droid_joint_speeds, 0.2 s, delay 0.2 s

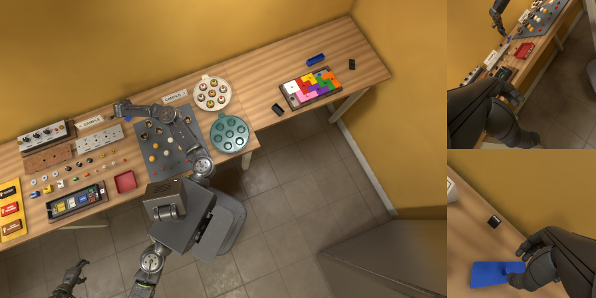R joints 88 34 -100 55 60 -64 71, 705 -335 878, -1 0 -100, 77 -63 0, 28, tips 13 20 105, 18 60 106, 3 60 105, -7 27 56, -16 28 53. L joints 101 104 -93 105 -59 79 119, 354 450 973, 0 0 -100, -49 87 0, 53, tips 13 -7 105, 18 -73 106, 3 -73 105, -7 -28 56, -16 -28 52. Torso joints 659. Base. Camera -154 -81 2175, 17 -22 -96, -88 -47 -5

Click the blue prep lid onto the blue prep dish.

[0.00, 0.02, 0.00, 0.01, 0.00, 0.01, 0.00, 0.65, 0.000, 0.000, 0.000, 0.000, 0.000, 0.000, 0.000, 0.000, 0.000, 0.000, 0.000, 0.000, 0.000, 0.000, 0.000, 0.00, 0.00, 0.00, 0.00, 0.00, 0.00, 0.00, 0.34, 0.000, 0.000, 0.000, 0.000, 0.000, 0.000, 0.000, 0.000, 0.000, 0.000, 0.000, 0.000, 0.000, 0.000, 0.000, 0.000, 0.000, 0.000, 0.00]
